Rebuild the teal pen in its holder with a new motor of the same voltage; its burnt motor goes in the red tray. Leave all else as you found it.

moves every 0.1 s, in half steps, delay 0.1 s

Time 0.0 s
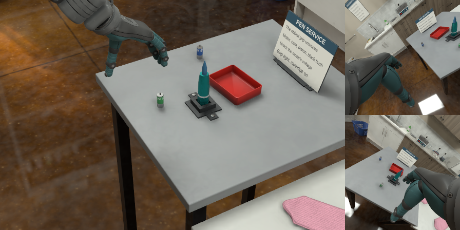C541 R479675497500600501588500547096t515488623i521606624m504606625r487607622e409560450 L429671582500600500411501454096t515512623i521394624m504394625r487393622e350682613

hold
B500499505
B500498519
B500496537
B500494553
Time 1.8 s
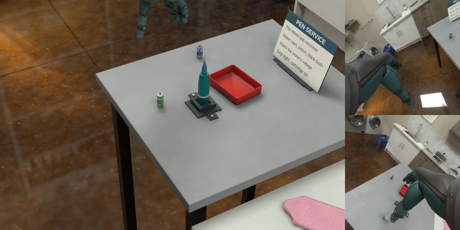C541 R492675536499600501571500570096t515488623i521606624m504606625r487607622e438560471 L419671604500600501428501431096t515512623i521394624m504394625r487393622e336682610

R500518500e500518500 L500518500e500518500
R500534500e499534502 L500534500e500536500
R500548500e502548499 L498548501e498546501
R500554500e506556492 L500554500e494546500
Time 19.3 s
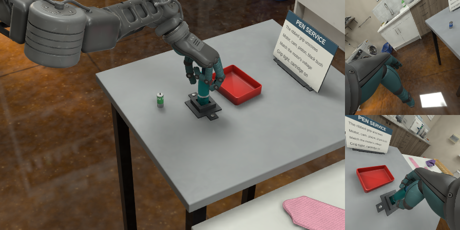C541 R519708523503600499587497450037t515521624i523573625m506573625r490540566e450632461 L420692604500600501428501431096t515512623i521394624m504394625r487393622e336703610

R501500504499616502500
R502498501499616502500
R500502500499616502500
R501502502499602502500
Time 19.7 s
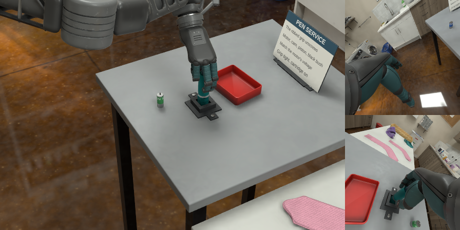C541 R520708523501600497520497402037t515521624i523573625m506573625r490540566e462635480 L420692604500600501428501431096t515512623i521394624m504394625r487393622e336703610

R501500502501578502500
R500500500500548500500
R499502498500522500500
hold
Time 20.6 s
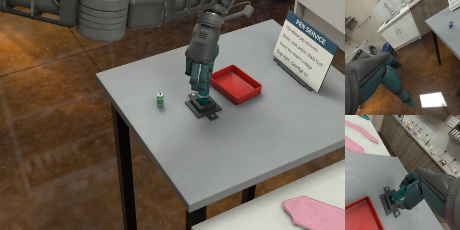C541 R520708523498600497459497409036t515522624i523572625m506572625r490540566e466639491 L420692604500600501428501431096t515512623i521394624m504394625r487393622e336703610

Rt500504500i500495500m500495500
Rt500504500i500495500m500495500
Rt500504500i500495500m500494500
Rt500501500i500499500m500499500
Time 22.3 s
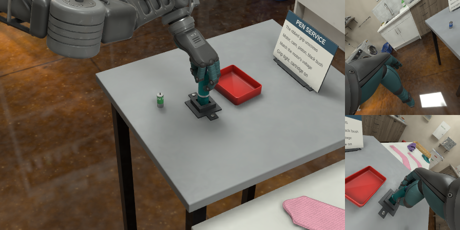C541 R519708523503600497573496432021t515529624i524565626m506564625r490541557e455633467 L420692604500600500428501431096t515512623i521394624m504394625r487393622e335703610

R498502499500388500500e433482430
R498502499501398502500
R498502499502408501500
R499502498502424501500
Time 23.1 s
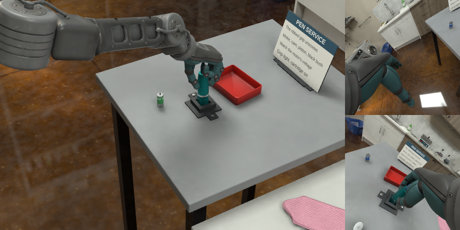C541 R519708523504600502586495551021t515529624i524565626m507565625r489542556e438625449 L420692604500600501428501431096t515512623i521394624m504394625r487393622e335702610

R499502498500452500500
R500502500500452500500
R500502500500452500500
R500502500500450500500
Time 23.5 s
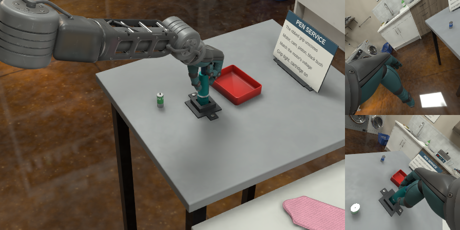C541 R519708522503600503563496577021t515529624i524565626m507565625r489542556e439625450 L420692604500600501428501431096t515512623i521394624m504394625r487393622e335703610

R500502500500444500500
R500500500500432500500
R500500500500420500500
R502502501500406500500t502510498i499493498r500501500
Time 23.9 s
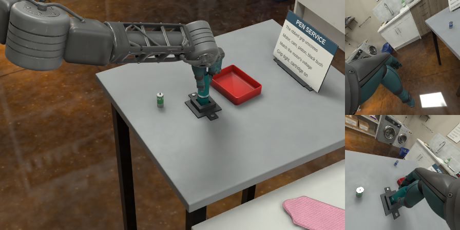C541 R520708522501600504527496596021t515529624i524565626m507565625r489542556e443629454 L420692604500600501428501431096t515512623i521394624m504394625r487393622e335703610

R502500501499394498500
R502500501499386498500
R502502501498384501500
R501502502498384501500
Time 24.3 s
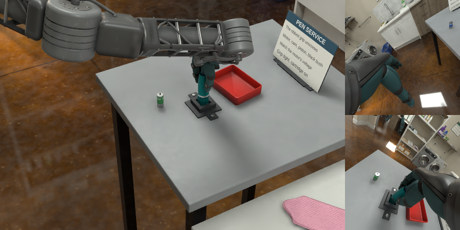C541 R520708522499600505445496583021t516528624i524565626m507564625r489543556e460636475 L420692604500600501428501431096t515512623i521394624m504394625r487393622e335703610

R501500502498384501500e545514618
R500500500498400499500
R502498501498426499500
R501500498498456501500
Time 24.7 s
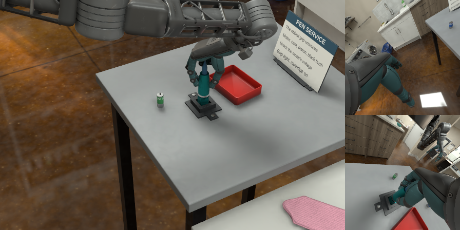C541 R520708523497600503404496529021t516528624i524565626m507564625r489543556e466638492 L420692604500600501428501431096t515512623i521394624m504394625r487393622e335703610

hold
R500500500498496499500
R500500500
hold
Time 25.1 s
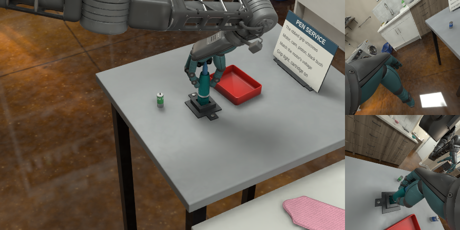C541 R520708523496600501401496509021t516528624i524565626m507564625r489543556e467639496 L420692604500600501428501431096t515512623i521394624m504394625r487393622e336703610

Ri499494498
R502500499500502500500t500505499i500497499m500498499
R502500499500506500500t500499500i500501500m500501500
R500500500500518500500t500497500i500502500m500502500
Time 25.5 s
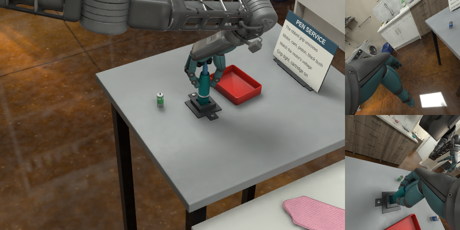C541 R520708523496600501401496510022t516528624i524565625m507565626r489543556e467639496 L419692604500600501428501431096t515512623i521394624m504394625r487393622e336703610

R499500498500536500500t500495500i500504500m500504500
R499502496500562500500t500492500i500508500m500508500r500499503
R499502496500590500500t500495500i500506500r500499505
R499500496500608500500m500504500r500499505
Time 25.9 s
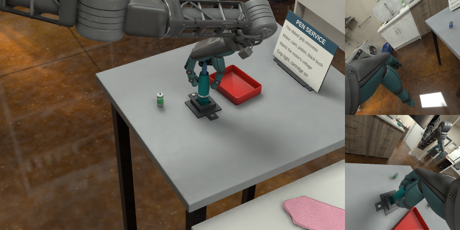C541 R520708523497600502410497543034t516522625i524571626m507571626r489543557e466639490 L420692604500600501428501431096t515512623i521394624m504394625r487393622e335703610

R497498497502616499500t499500500r500499505
R496498499502616499500r501499505
R496500499502616499500r501499504
R496500501502608499500
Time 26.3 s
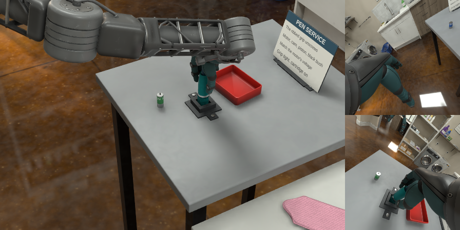C541 R520708522499600503472497596037t515521624i524573626m507573626r490541564e455634467 L420692604500600500428500431096t515512623i521394624m504394625r487393622e336703610

R496500501502598499500r500499501e441474434 Le501500502
R498500501502588499500
R499500502504572499500
R496500501502556499500
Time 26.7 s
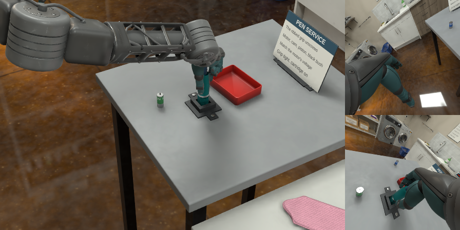C541 R519708522502600503544496589037t515521624i524573626m507573626r490540566e441627451 L419692604500600501428501431096t515512623i521394624m504394625r487393622e336703611

R498498501500548500500
R498500501500546500500
R499500502500546500500
R498500501500548500500
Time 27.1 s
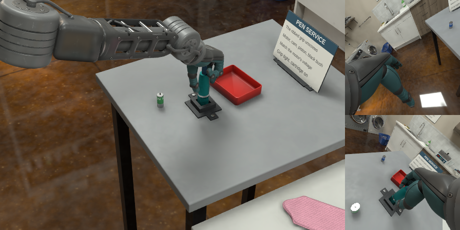C541 R519708522503600503569496572037t515521624i524573626m507573626r490540566e439625450 L420692604500600501428501431096t515512623i521394624m504394625r487393622e336703611

R500500500500548500500
R501500502502548499500e499510498
R501500502502548499500e499520496
R501500502500554500500e506526500
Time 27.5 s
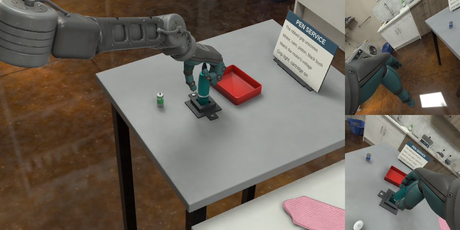C541 R519708523504600502589496545037t515521624i524573626m507573626r490540566e438624449 L420692604500600501428501431096t515512623i521394624m504394625r487393622e336703611

R501500502498574501500
R501500504500592500500
R501500504500606500500
R501500502500612500500
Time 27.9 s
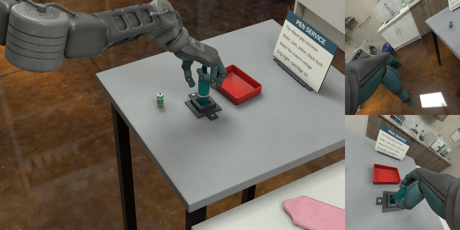C541 R519708523504600500598496479037t515521624i524573626m507573626r490540566e445630455 L419692604500600501428501431096t515512623i521394624m504394625r487393622e336703611

R501500502498616501500
R502500501498616501500e568520590
R501502504499616502500
R502498501499616502500
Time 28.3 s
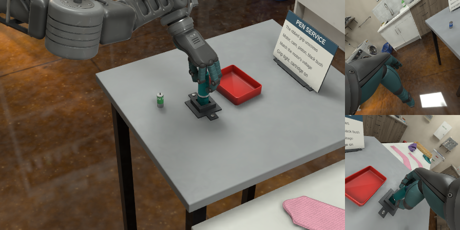C541 R519708523503600498558496419037t515521624i524573626m507573626r490540566e456633468 L419692604500600501428501431096t515512623i521394624m504394625r487393622e336703611

R500502500499616502500
R501502502498612501500
R501502502500590500500
R500500500500562500500
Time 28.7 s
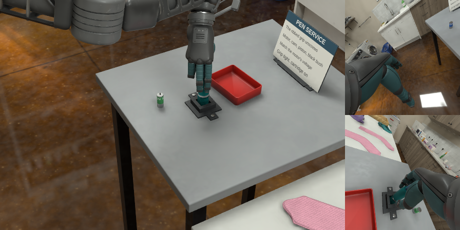C541 R520708524499600497474497404037t515521624i524573626m507573626r490540566e465638488 L420692604500600501428501431096t515512623i521394624m504394625r487393622e336703611

R501500498500534500500
hold
hold
hold
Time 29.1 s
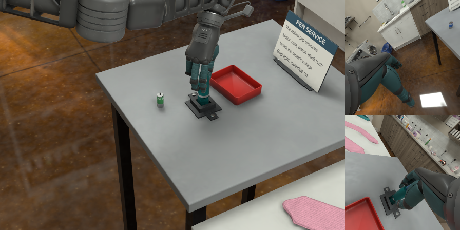C541 R520708523499600497459496409037t515521624i524573626m507573626r490540566e466639491 L420692604500600501428501431096t515512623i521394624m504394625r487393622e336703611

R500500500t500505500i500495500m500494500
hold
Rt500505500i500494500m500494500
Rt500505500i500494500m500494500
Rt500504500i500494500m500494500
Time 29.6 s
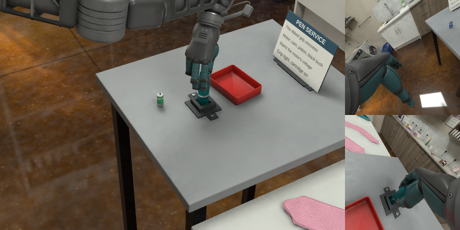C541 R520708523499600497460496408028t515525624i524568626m507568626r490540566e466639490 L420692604500600501428501431096t515512623i521394624m504394625r487393622e336703611

Rt500505500i500494500m500494500
Rt500503499i499498499m500498499
Rt501507498i499497499m499497498r500500499
Rt501512497i499495498m499495497r500500497
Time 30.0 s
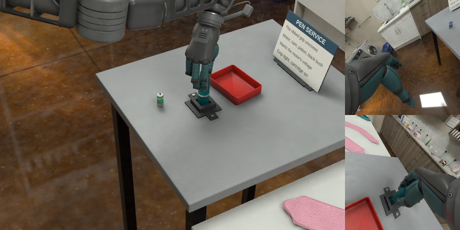C541 R520708523499600497460496408022t515527625i524565626m507564626r490540566e466639490 L420692604500600501428501431096t515512623i521394624m504394625r487393622e336703610

hold
R500500500500498500500t501512497i499493498m500494498r500500497
R500500500500482500500r500500497e500490494
R498500501500460500500
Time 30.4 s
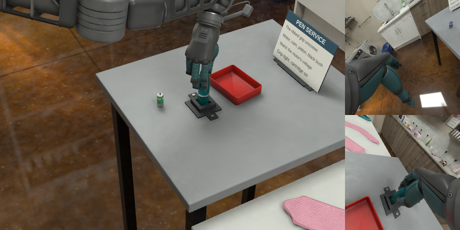C541 R520708523499600497465496407021t515529624i524564625m506564625r490540562e466638490 L420692604500600501428501431096t515512623i521394624m504394625r487393622e336703611

R498500501500428500500m500494498r500500497
R498500501500402500500
R498500499500388500500r500501497
R498500499500386500500
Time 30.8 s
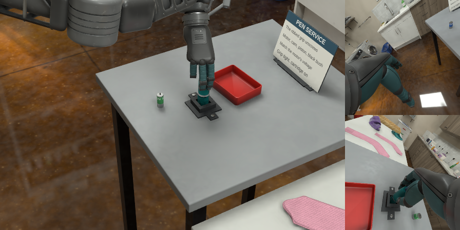C541 R519708523501600497518496402020t516529624i524564625m506564625r490540559e463636482 L420692604500600501428501431096t515512623i521394624m504394625r487393622e336703611

R498502499500386500500
R496502499500384500500t499512497r500501499
R495500497501384502500
R497502497501386502500
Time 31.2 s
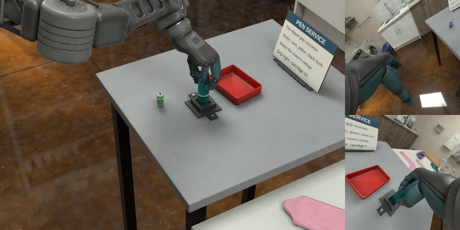C541 R519708523504600498586496449020t515529624i524564625m506564625r490542557e453633464 L420692604500600500428501431096t515512623i521394624m504394625r487393622e336703611

R499502498502394499500r500501499e438484437 Le499500498
R499502498502402499500
R499502498502414501500e467480472 Le500500500
R499502498502432501500
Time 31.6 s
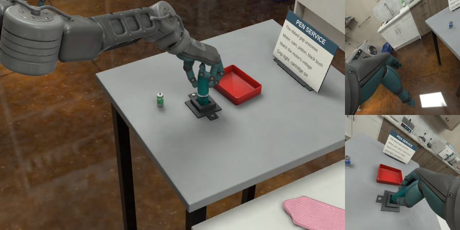C541 R519708523504600501597496523020t515529624i524564625m506564626r490543556e440629451 L420692604500600500428501431096t515512623i521394624m504394625r487393622e336703610

R501502498502446499500
R501502498500450500500
R501502498500450500500
R502502499500450500500
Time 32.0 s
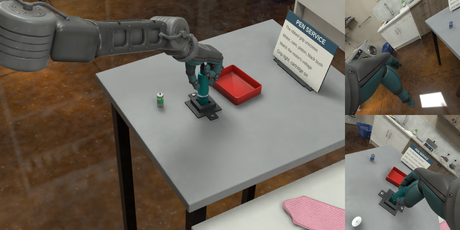C541 R519708523503600503580496560020t515529624i524564625m506564625r490543556e438626449 L420692604500600501428501431096t515512623i521394624m504394625r487393622e336703610

R500500500500450500500
R500500500500450500500
R500502500500450500500
R500502500500448500500
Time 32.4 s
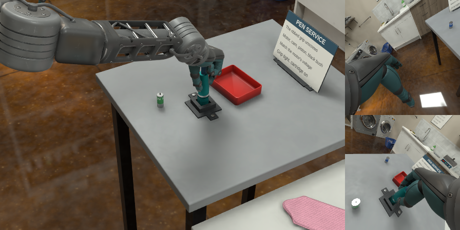C541 R519708522503600504554496584020t515529624i524564625m506564626r490543556e439627450 L420692604500600501428501431096t515512623i521394624m504394625r487393622e336703610

R500500500500434500500
R500500500500420500500
R502500501500408500500
R502500501500396500500
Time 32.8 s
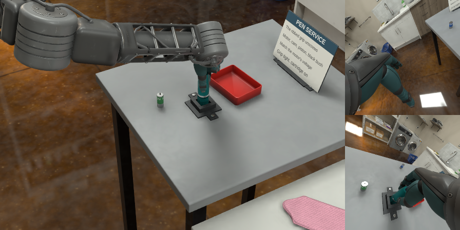C541 R519708522500600504506496600020t515529624i524564625m506564626r490543556e445630455 L420692604500600501428501431096t515512623i521394624m504394625r487393622e336703610

R502500501500388500500
R502500501500384500500
R503500503499384498500e560520618
R501500504498384499500
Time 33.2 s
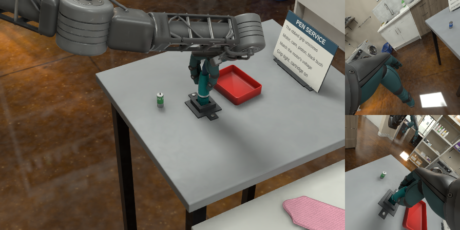C541 R520708523497600504424495565020t515529624i524564625m506564626r490543556e462637480 L420692604500600501428501431096t515512623i521394624m504394625r487393622e336703610

R502500501498396499500
R501500502498422501500
R500500500498450501500
R502500499498476499500
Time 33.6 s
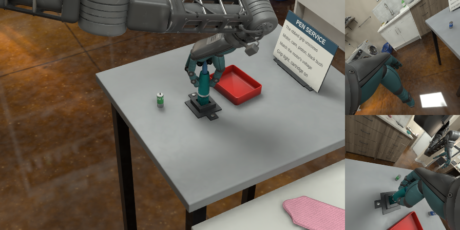C541 R520708523496600502401496512020t515529624i524564625m506564626r490543556e467638495 L420692604500600501428501431096t515512623i521394624m504394625r487393622e336703610

hold
hold
R499500498498504501500t500509498i499495499m500495498
R499500498498510501500t500503499i500498499m500498499
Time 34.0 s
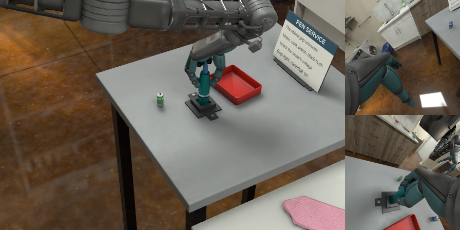C541 R520708523496600501401496509020t515529624i524564625m506564626r490543556e467638496 L419692604500600501428501431096t515512623i521394624m504394625r487393622e336703610

R499500498500526500500t500499500i500501500m500501500
R500500500500544500500t500497500i500503500m500503500e493494471
R499500498500574500500t500496500i500505500m500505500
R499500498502600499500t501492500i500509500m500509500r500499504
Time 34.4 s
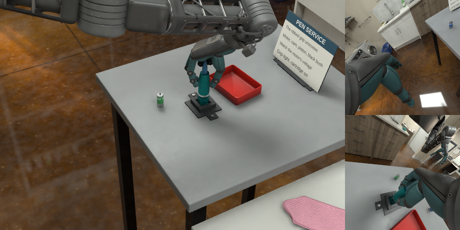C541 R520708523496600501406496533025t514526624i524567626m506566626r490543556e466638492 L419692604500600501428501431096t515512623i521394624m504394625r487393622e336703610

R498500494502612499500t501495500i500506500m500507500r500499505
R497500497500616500500m500504500r500499505
R498500499502616499500r500499506
R498498499502614499500r500499505
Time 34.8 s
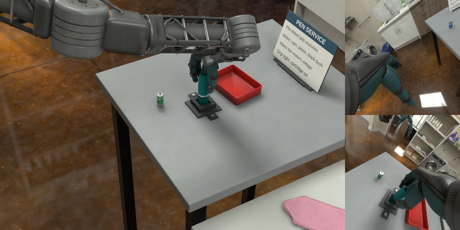C541 R520708522499600503470497595038t515521624i524573625m506574626r490541562e454633465 L420692604500600500428501431096t515512623i521394624m504394625r487393622e336703610

R496498499502602499500r500499504
R496500501502590499500
R499500502502580499500
R498498501502566499500e468484470
